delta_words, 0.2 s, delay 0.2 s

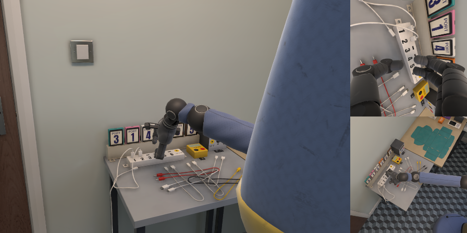R -53 504 1115, -27 80 54, 0 -56 83, 21, tips 0 -23 158, 15 21 160, -15 21 160. Base. Camera 602, 1 31 95, 100 -4 0

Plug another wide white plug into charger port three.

R right 19 up 10 away 8 tipnear 12 ccw 33 tipright 30 open 1t500500500i500500500m500499500 B500500500
